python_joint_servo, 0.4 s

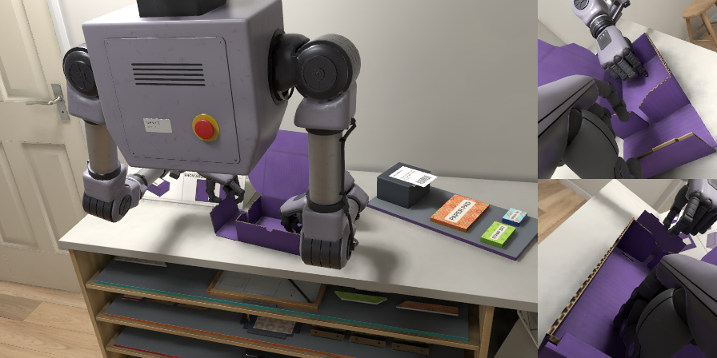R joints -7 -2 89 -139 77 93, 344 -43 15, 1 9 -100, 19 98 9, 0, tips 21 44 81, 20 46 124, 5 44 74, -11 40 66, -27 37 59. L joints 2 16 84 -117 85 84, 395 157 70, 8 -17 -98, 0 99 -17, 28, tips 15 -17 108, 24 -76 110, 5 -44 75, -11 -40 66, -27 -37 60. Torso joints 635. Base. Camera -794 -419 829, 83 31 -47, 31 -95 -9
right.servo_j([-0.119, -0.033, 1.547, -2.428, 1.343, 1.619])
right.gripper.move(0.000)
right.move_thumb(0.021, 0.044, 0.081)
right.move_index(0.020, 0.046, 0.124)
right.move_middle(0.005, 0.044, 0.074)
right.move_ring(-0.011, 0.040, 0.066)
right.move_little(-0.027, 0.037, 0.059)
left.servo_j([0.040, 0.283, 1.461, -2.037, 1.486, 1.458])
left.gripper.move(0.028)
left.move_thumb(0.015, -0.017, 0.108)
left.move_index(0.024, -0.076, 0.110)
left.move_middle(0.005, -0.044, 0.075)
left.move_ring(-0.011, -0.040, 0.066)
left.move_little(-0.027, -0.037, 0.060)
torso.move(0.635)
base.move(0.000, 0.000, 0.000)

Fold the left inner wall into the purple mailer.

right.servo_j([-0.124, -0.041, 1.519, -2.435, 1.313, 1.597])
right.move_thumb(0.022, 0.045, 0.081)
right.move_index(0.022, 0.074, 0.129)
left.servo_j([0.042, 0.302, 1.444, -2.014, 1.483, 1.445])
left.gripper.move(0.025)
left.move_thumb(0.016, -0.020, 0.109)
left.move_index(0.024, -0.076, 0.109)
left.move_middle(0.005, -0.043, 0.074)
left.move_ring(-0.011, -0.039, 0.066)
left.move_little(-0.026, -0.037, 0.060)
torso.move(0.634)
